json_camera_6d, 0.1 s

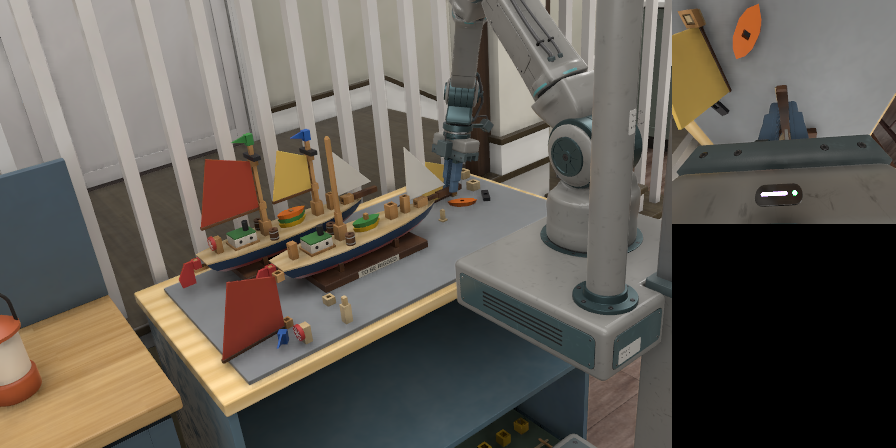R 276 -91 1550, -6 94 33, 55 31 -78, 12. Base. Camera 703, -13 -90 -42
{"arm": {"position": [0.276, -0.091, 1.550], "rotation": [0.836, -0.137, 0.531, 0.546, 0.309, -0.779], "gripper": 0.012}, "base": [0.000, 0.000, 0.000]}

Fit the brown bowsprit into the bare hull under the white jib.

{"arm": {"position": [0.268, -0.088, 1.545], "rotation": [0.830, -0.140, 0.541, 0.554, 0.325, -0.766], "gripper": 0.000}, "base": [0.000, 0.000, 0.000]}
